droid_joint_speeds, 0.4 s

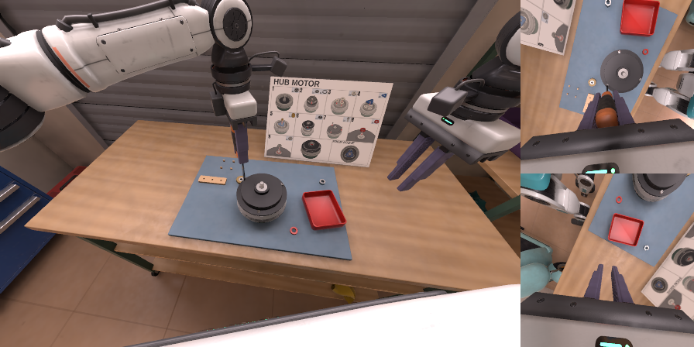R joints 99 80 -79 122 103 -105 -50, 342 -353 209, 0 1 -100, 100 7 0, 20. L joints 101 7 -87 75 99 -97 -9, 482 -9 207, 0 0 -100, -98 -21 0, 29. Torso joints 383. Base. Head -8 49. Camera 147 -11 509, 65 -9 -75, -14 -99 0

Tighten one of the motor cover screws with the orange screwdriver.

[-0.01, 0.01, -0.01, 0.01, -0.01, 0.02, 0.00, 0.84, -0.08, -0.01, 0.10, -0.02, -0.10, -0.07, -2.22, 1.00, 0.006, 0.000, 0.000, 0.000, 0.00, 0.00]
